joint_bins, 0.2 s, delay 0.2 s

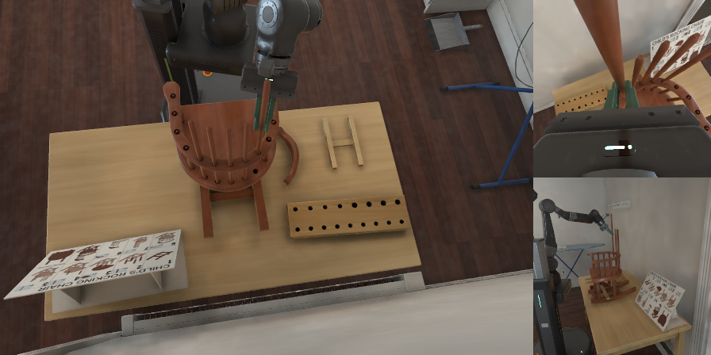R joints 57 15 85 -31 49 50, 230 -525 557, -3 -66 -75, -100 5 0, 10. Torso joints 452. Base. Camera 231 -891 1303, 3 32 -95, 99 12 7

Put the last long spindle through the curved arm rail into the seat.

129 133 141 118 113 141 1 128 128 128 128
